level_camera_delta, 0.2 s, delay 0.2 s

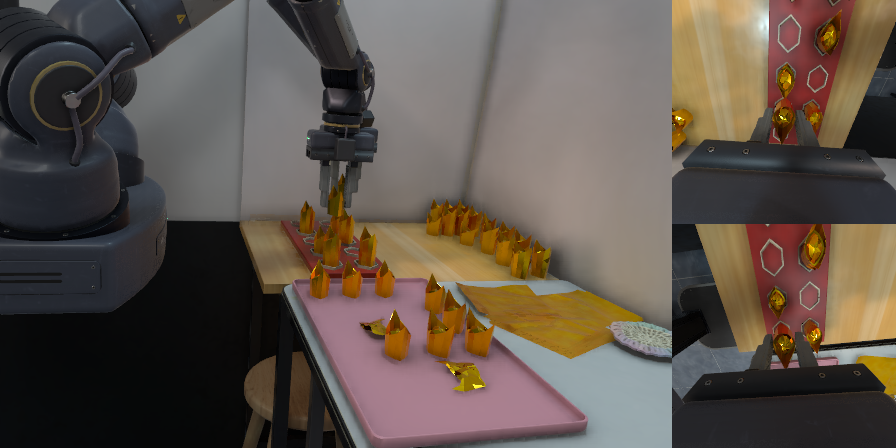R 16 205 1023, 0 100 0, 97 0 23, 31. L 33 206 1185, 0 100 0, -97 0 -24, 32. Base. Camera 322, 2 24 97, 100 -8 0

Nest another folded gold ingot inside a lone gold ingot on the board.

R481503538500498500499 L493503533500500500499 B500500500
